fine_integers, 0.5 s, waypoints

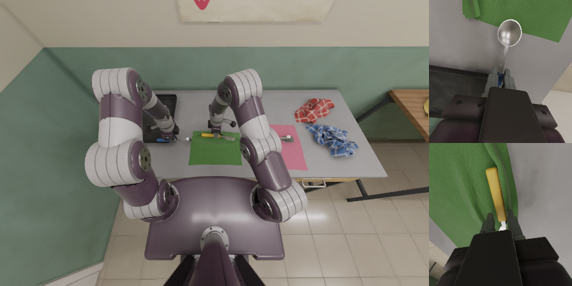R 454 -10 836, 1 0 -100, 100 -7 1, 30. L 398 226 867, 1 -1 -100, -100 1 -1, 15. Base. Head 0 62. Camera 7 1 1565, 47 0 -88, 0 -100 0
45372,-994,83649,22962,21390,153,2998,39774,22629,86709,-22118,22287,-136,1481,0,0,0,9,10834

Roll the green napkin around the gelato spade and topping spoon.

45019,-1070,82278,22870,21491,134,2998,39762,22619,86732,-22120,22285,-138,0,7,10,0,12,10832
